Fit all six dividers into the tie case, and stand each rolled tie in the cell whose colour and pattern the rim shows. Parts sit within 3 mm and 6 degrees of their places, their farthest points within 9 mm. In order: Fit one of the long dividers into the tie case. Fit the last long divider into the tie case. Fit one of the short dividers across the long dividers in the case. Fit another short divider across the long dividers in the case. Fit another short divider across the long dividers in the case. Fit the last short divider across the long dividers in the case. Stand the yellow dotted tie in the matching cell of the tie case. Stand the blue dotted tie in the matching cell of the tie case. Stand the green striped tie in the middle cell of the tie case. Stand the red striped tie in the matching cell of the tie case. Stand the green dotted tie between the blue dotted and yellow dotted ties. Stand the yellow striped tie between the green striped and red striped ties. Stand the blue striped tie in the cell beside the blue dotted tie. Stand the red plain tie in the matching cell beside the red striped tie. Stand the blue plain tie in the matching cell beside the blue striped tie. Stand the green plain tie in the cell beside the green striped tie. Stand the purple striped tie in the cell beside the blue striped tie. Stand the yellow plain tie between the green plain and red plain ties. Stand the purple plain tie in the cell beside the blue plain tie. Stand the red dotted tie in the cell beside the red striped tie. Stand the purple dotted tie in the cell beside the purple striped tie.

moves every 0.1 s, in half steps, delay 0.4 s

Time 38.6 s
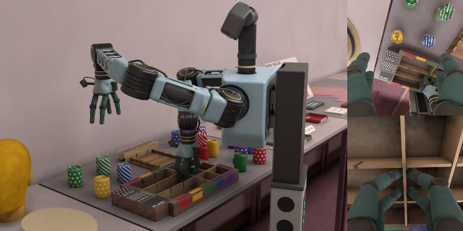C515 R510671665499600500566500575004t519489631i519509631m481510630r481490630e515593737 L438608651500600500533500595112t519566631i519434631m481434631r481566631e474565585

R432484651500574500500
R430490655500578500500
R430492655502578499500
R430494655502580499500e567492552
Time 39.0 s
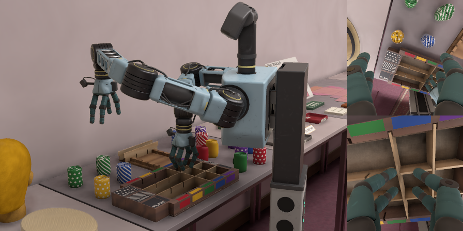C515 R505662674499600500577501564027t519479631i519521631m481521631r481479631e520588747 L438607651500600500533500595112t519566631i519434631m481434631r481566631e474565585

R428494656503580500500
R428494656503580500500
R428494656503578500500
R430494655501578502500
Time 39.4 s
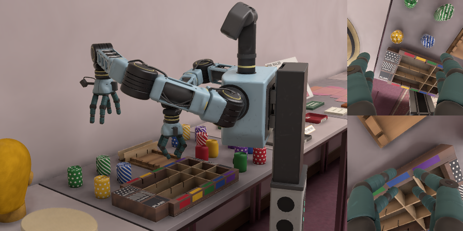C515 R494660698500600499596500526027t519479631i519521631m481521631r481479631e534587762 L438607651500600500533500595112t519566631i519434631m481434631r481566631e474565585

R434494647501574502500
R440496635501568502500
R449496615503558500500
R458496593503548500500
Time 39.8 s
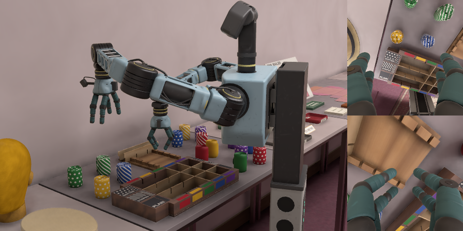C515 R482659723500600499598500482027t519479631i519521631m481521631r481479631e543586767 L438607652500600500533500595112t519566631i519434631m481434631r481566631e474564585

R472496559503532500500
hold
R495498509
hold
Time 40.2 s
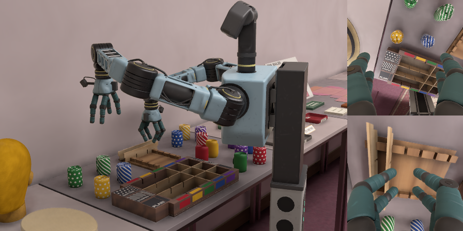C515 R472658746500600499584499446027t519479631i519521631m481521631r481479631e544587768 L438607652500600500533500595112t519566631i519434631m481434631r481566631e474564585

hold
hold
R482520476t500504500i500495500m500495500r500504501
R465542454
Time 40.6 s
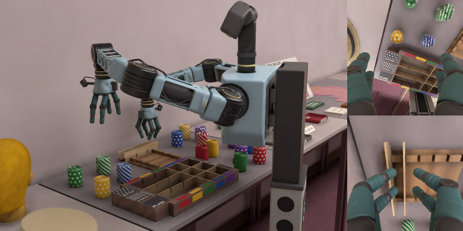C515 R469658754500600500576500435027t519479631i519521631m481521631r481479631e543588767 L438607652500600500533500595112t519566631i519434631m481434631r481566631e474564585

R457562444t500504500i500495500m500495500
R463566452t500504500i500495500m500495500r500505500
R478552469t500504500i500495500m500495500r500506500
R491532485500500503500t500504500i500495500m500495500r500506500
Rt500504500i500495500m500495500r500506500
